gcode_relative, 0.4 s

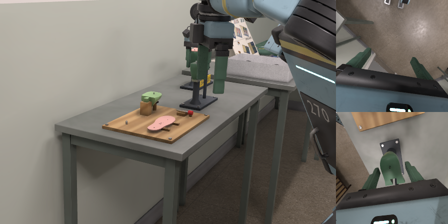R 231 -753 154, -1 -1 -100, 79 -61 0, 70. L 430 46 282, 0 0 -100, 0 100 0, 110. Base. Camera 693 882 478, -20 -93 -29, -98 20 5

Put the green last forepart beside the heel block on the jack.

T1 G91 G1 X9.0 Y10.0 Z18.7
